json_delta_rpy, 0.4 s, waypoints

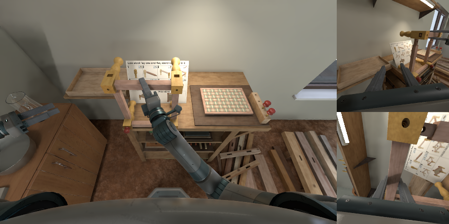R 583 120 370, 91 40 3, 3 0 -100, 36. L 517 560 273, 75 -61 -24, -59 -79 16, 54. Base. Head 0 54. Camera 127 5 793, 58 0 -81, 0 -100 0

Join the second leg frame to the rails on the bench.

{"right": {"position": {"x": -0.8, "y": -0.3, "z": -34.2}, "rotation": {"roll": -0.1, "pitch": -0.5, "yaw": 0.0}, "grip": 0.01}, "left": {"position": {"x": 0.0, "y": -0.3, "z": 0.2}}, "base": {"forward": 0.1, "left": 0.0, "turn_left": 0.0}}
